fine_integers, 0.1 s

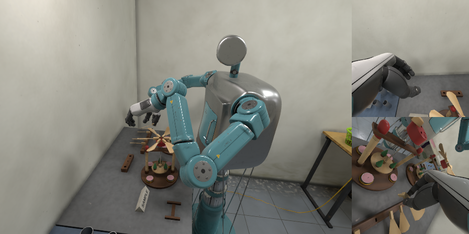R 393 -340 163, 22 7 -97, -38 93 -2, 0, tips 15 38 124, 16 58 126, 7 44 65. L 460 131 428, 11 -46 -88, -97 -24 0, 31, tips 15 -23 125, 22 -69 125, 4 -70 125. Base. Camera 410 803 784, -13 -89 -44, -99 11 7
39263,-34012,16250,-5661,28549,322,0,1482,3763,12442,1577,5792,12559,664,4422,6523,46004,13099,42762,21978,-17147,5471,3142,1505,-2318,12459,2151,-6946,12500,428,-6975,12516,0,0,0

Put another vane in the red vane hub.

36449,-31662,19793,-8317,27934,768,0,1633,4805,12152,1734,4748,12265,663,4513,6364,46019,13105,42795,21982,-17147,5472,3192,1523,-2262,12460,2152,-6997,12501,430,-6979,12512,1,-2,0
